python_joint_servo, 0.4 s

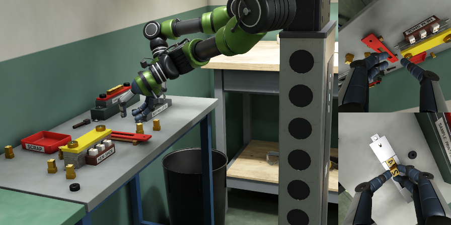R joints -3 1 80 28 -104 24, 453 -129 70, 24 18 -95, 88 -45 14, 4, tips 0 -13 145, 12 13 147, -12 3 145. L joints -31 -33 104 -71 -59 -49, 362 200 111, 57 -4 -82, 48 82 30, 26, tips 0 22 145, 12 -21 147, -12 -21 146. Torso joints 833. Base. Camera -311 1343 519, 41 -86 -30, -91 -41 -6
right.servo_j([-0.049, 0.024, 1.399, 0.480, -1.806, 0.425])
right.gripper.move(0.004)
right.move_thumb(0.000, -0.013, 0.145)
right.move_index(0.012, 0.013, 0.147)
right.move_middle(-0.012, 0.003, 0.145)
left.servo_j([-0.537, -0.579, 1.819, -1.231, -1.037, -0.864])
left.gripper.move(0.026)
left.move_thumb(0.000, 0.022, 0.145)
left.move_index(0.012, -0.021, 0.147)
left.move_middle(-0.012, -0.021, 0.146)
torso.move(0.833)
base.move(0.000, 0.000, 0.000)

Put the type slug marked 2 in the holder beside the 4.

right.servo_j([-0.068, 0.014, 1.384, 0.473, -1.750, 0.447])
right.gripper.move(0.000)
right.move_thumb(0.000, -0.007, 0.143)
right.move_index(0.012, 0.004, 0.143)
right.move_middle(-0.012, 0.001, 0.144)
left.move_middle(-0.012, -0.020, 0.146)
